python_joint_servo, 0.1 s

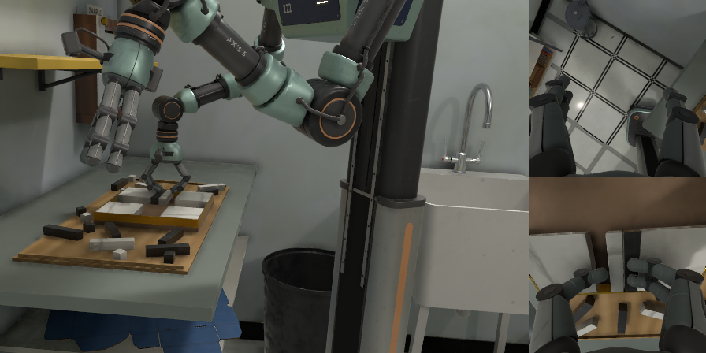R joints -26 41 98 38 -70 33, 284 -439 46, 0 0 -100, 88 -47 0, 24, tips 0 -22 130, 12 20 131, -12 20 131. L joints 16 -7 110 -17 -104 83, 546 243 289, 36 16 -92, 3 -99 -16, 126, tips 0 75 145, 12 -74 147, -12 -74 147. Torso joints 912. Base. Camera 614 866 410, -43 -88 -22, -90 42 6
right.servo_j([-0.445, 0.708, 1.706, 0.670, -1.228, 0.579])
right.gripper.move(0.024)
right.move_thumb(0.000, -0.022, 0.130)
right.move_index(0.012, 0.020, 0.131)
right.move_middle(-0.012, 0.020, 0.131)
left.servo_j([0.283, -0.126, 1.920, -0.292, -1.818, 1.456])
left.gripper.move(0.126)
left.move_thumb(0.000, 0.075, 0.145)
left.move_index(0.012, -0.074, 0.147)
left.move_middle(-0.012, -0.074, 0.147)
torso.move(0.912)
base.move(0.000, 0.000, 0.000)

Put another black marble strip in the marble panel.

right.servo_j([-0.498, 0.802, 1.718, 0.750, -1.176, 0.613])
right.gripper.move(0.025)
right.move_index(0.012, 0.021, 0.131)
left.servo_j([0.283, -0.127, 1.921, -0.294, -1.818, 1.455])
